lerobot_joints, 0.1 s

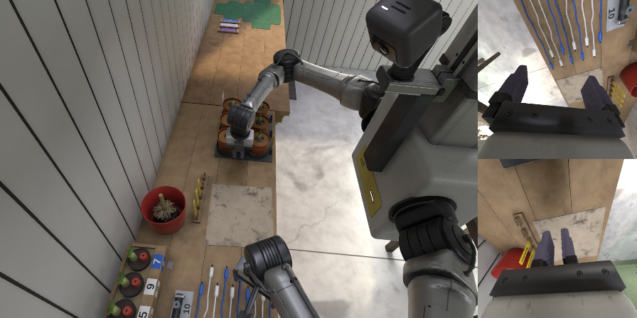R joints 78 48 -90 115 79 -86 -23, 459 -205 167, -1 0 -100, -100 0 1, 16. L joints 119 64 -125 132 93 -75 -56, 379 287 249, 0 0 -100, 87 -50 0, 94. Torso joints 509. Base. Camera 449 498 956, 1 -65 -76, -100 -8 6
{"right_j1.pos": 78.1, "right_j2.pos": 48.2, "right_j3.pos": -89.8, "right_j4.pos": 115.2, "right_j5.pos": 79.4, "right_j6.pos": -85.5, "right_j7.pos": -22.9, "right_grip.pos": 17, "left_j1.pos": 118.8, "left_j2.pos": 63.5, "left_j3.pos": -124.9, "left_j4.pos": 132.3, "left_j5.pos": 93.5, "left_j6.pos": -75.4, "left_j7.pos": -55.6, "left_grip.pos": 99, "t1.pos": 509.4, "forward.pos": 0.0, "left.pos": 0.0, "turn_left.pos": 0.0}

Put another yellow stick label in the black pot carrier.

{"right_j1.pos": 78.7, "right_j2.pos": 40.1, "right_j3.pos": -88.9, "right_j4.pos": 105.4, "right_j5.pos": 80.1, "right_j6.pos": -86.2, "right_j7.pos": -24.7, "right_grip.pos": 17, "left_j1.pos": 118.8, "left_j2.pos": 63.6, "left_j3.pos": -124.9, "left_j4.pos": 132.2, "left_j5.pos": 93.5, "left_j6.pos": -75.4, "left_j7.pos": -55.7, "left_grip.pos": 99, "t1.pos": 509.4, "forward.pos": 0.0, "left.pos": -0.1, "turn_left.pos": 0.0}
